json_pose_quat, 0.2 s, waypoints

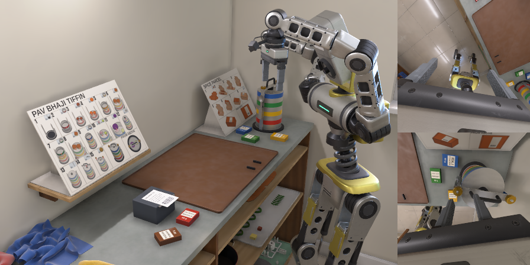R 85 -646 309, 1 -1 -100, -51 -86 0, 42. L 389 109 507, 0 0 -100, 0 -100 0, 110. Base. Camera 1001 1452 928, -24 -89 -38, -97 26 0
{"right": {"position": [0.085, -0.646, 0.309], "rotation": [0.002, 0.964, -0.266, 0.003], "gripper": 0.042}, "left": {"position": [0.389, 0.109, 0.507], "rotation": [0.000, 1.000, 0.001, 0.000], "gripper": 0.110}, "base": [0.000, 0.000, 0.000]}

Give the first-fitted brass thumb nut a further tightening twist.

{"right": {"position": [0.090, -0.641, 0.304], "rotation": [0.002, 0.993, -0.120, 0.003]}}
